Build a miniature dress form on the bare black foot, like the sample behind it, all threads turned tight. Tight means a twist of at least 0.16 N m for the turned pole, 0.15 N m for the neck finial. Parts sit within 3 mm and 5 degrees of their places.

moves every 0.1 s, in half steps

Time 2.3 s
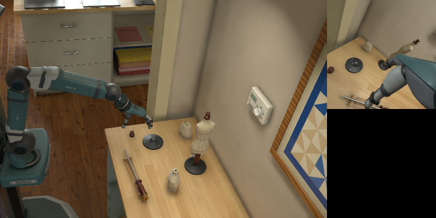C539 R497771548500600499598500518096t515488623i521606624m504606625e384701524

Rt500501500i500499500m500499500
R501510488496498496500t500504501i500497501
R500524470493494490500t500518504i500488503m500492500
R497538454487490483500t500505501i500495501m500495500
R498546444483488479500t500502500i500496500m500495500
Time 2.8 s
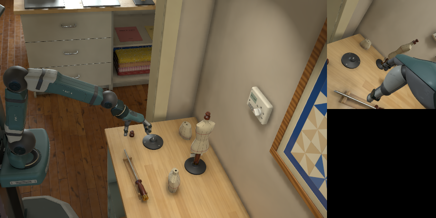C539 R497777541510599493597492524085t515498626i521597626m504600625e382701524

R498550438479488477500t500499499i500499499m500495500
R498552436477490476500i500497499m500494500
R498552436477492478500t500503500i500497500m500495500
R500552438477492478500t500504500i500495500m500494500
R500552440475492480500t500509499i500495500m500495500
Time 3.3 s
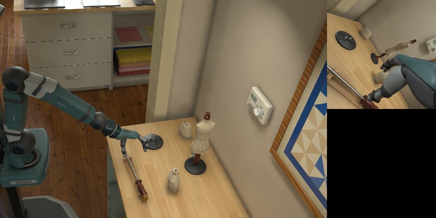C539 R498791524532591474591478536076t515501625i521592626m504592625e381701523

R498550440475494480500t500509500i500495500m500494500
R500546444475496482500t500508500i500496500m500495500
R499540452477496486500t500504500i500496500m500495500
R500532462483498489500i500496500m500495500
R500524470487500491500t500502500i500496500m500495500
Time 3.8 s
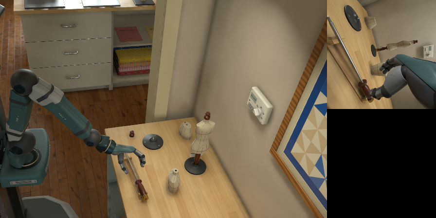C539 R498802511545579459586474544059t515510625i521585626m504584625e389702521

R499516480490500495500t500502500i500496500
Rt500507500i500496500
Rt501518498i500489499m500495499
Rt500504500i500496500m500498500
Rt500494500i500502500m500501500
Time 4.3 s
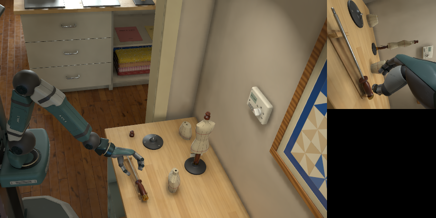C539 R498803509546577456586474545042t516521624i521577625m504579625e392702521

R507510492
R515526483500504500500t500496500i500501500m500499500
R526540476500506500500m500499500
R530548472500506500500t500502500
R528548470500506500500t500503500i500499500
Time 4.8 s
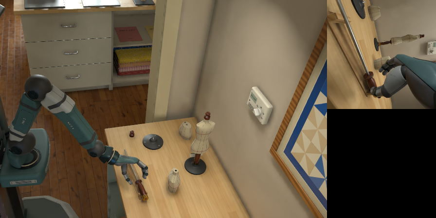C539 R504812503544578455587474541050t516515624i521579625m504580625e402705519

R524544471500506500500t500509499i500495499m500497499
R519534479t500505500i500495500m500495500
R515526485
R509514491500502498500t500499500i500501500m500501500
Rt500506499i500496500m500499500
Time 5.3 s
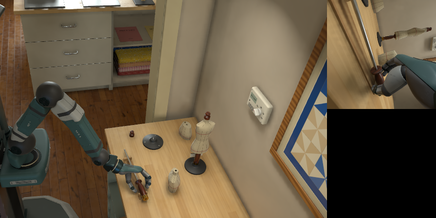C539 R508820499543577454588474539041t516520624i521575625m504576625e413710516

R500500498500500500500t499500500i500499500m500500501
Rt500506499i500495499m500497500
R500500500t500502500i500496500m500495500
Rt500503501m500495500
Rt500502501i500497501m500495500
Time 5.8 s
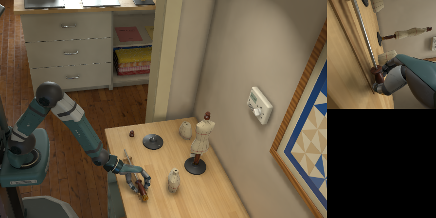C539 R508820498543577453589474539030t515525624i521569625m504571625e413710516

Rt500503500i500496500m500495500
Rt500505500i500495500m500495500
Ri500495500m500495500
Rt500504500i500495500m500495500
Rt500503499i500498499m500499499
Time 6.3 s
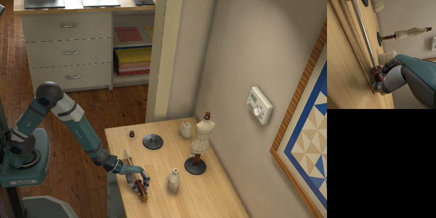C539 R508820499543577453588474539022t516528625i521564626m504565626e413710516

Rt500510497i500494498m500498499
Rt501517495i500490497m500496498
Rt501518494i499489496m500494498
Ri499488496m500493497
Rt501517495m500493498
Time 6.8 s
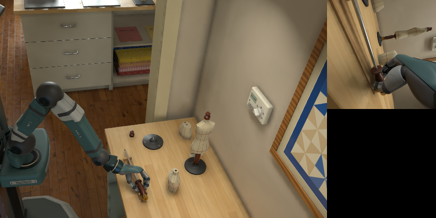C539 R508820498543577453589474539019t516530624i521563625m504565625e413710516

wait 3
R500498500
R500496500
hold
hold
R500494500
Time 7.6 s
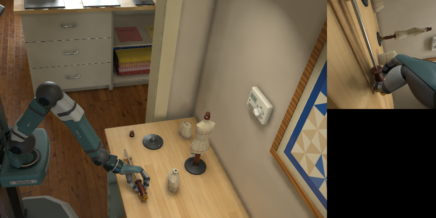C539 R508819498543577453588474539019t515530624i521563625m504565625e413710516

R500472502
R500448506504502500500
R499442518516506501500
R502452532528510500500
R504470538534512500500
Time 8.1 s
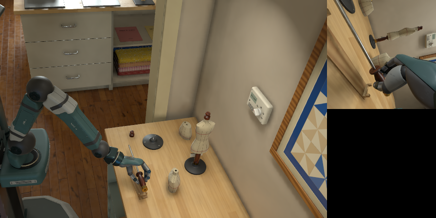C539 R508808503541582461590470532018t515530624i521562625m504565625e404706518

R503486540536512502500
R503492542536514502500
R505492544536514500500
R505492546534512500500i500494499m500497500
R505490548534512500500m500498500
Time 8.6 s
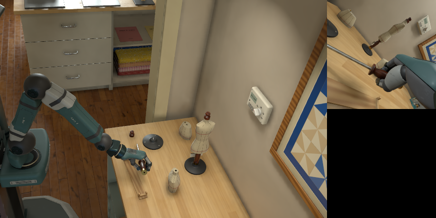C539 R509806515537592485593464509001t515542621i521556623m504558623e401705521

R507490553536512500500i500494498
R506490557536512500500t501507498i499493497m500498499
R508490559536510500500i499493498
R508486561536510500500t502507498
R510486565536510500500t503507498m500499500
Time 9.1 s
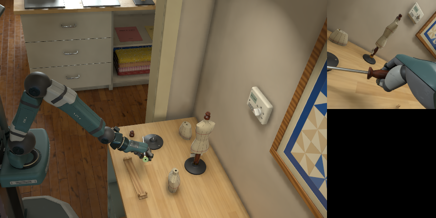C539 R511803531536592513593466487000t514542621i520554623m504556623e401705523

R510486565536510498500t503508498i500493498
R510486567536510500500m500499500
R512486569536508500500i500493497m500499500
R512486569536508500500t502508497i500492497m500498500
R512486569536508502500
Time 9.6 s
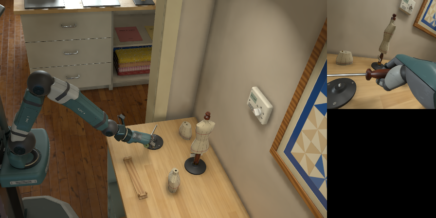C539 R515799550538584539591474468000t515543622i521553623m504554623e403705527

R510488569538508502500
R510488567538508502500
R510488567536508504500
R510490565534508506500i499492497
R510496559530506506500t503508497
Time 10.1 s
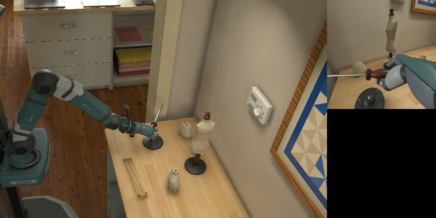C539 R518796569540568562588491454000t515543621i521553624m504553623e406707531

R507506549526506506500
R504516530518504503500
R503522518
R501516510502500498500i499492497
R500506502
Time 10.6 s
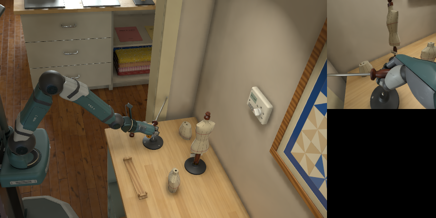C539 R519799577540560570587500451000t515543621i521553624m504553623e411710534

R498500500500500500500
R500500500
R498498496m500499500
R492494475500504500500
R485484455500506500500
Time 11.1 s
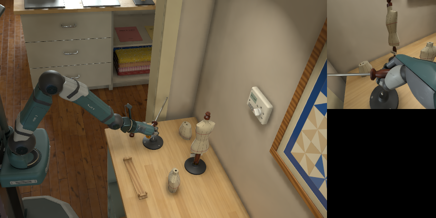C539 R518799575541560569586500450000t515543621i521553624m504553623e410709533

R482472439494508504500i500491497
R481462429488506507500
R483448427479502513500t504508498
R487438427471498518500t504509498i499491496
R487432427469494522500m500499500
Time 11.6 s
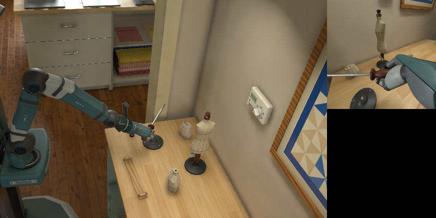C539 R513788556537573558585499447000t515542622i522552624m504553623e396703526

R487434427470492524500t503510497
R484440433470490522500t503511496i498490496m500499500
R482448439471486518500
R481460451471480514500t504511496
R478470463473478512500
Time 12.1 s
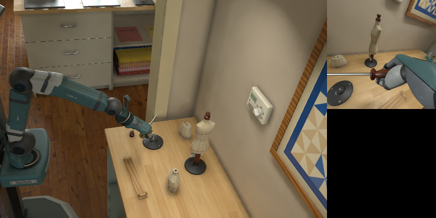C539 R508774539517591538590501457000t515543622i520553624m504552623e387701523

R475484476473474508500
R475494486476472504500
R474502496476472500500
R474508502478470499500
R474514504478470499500
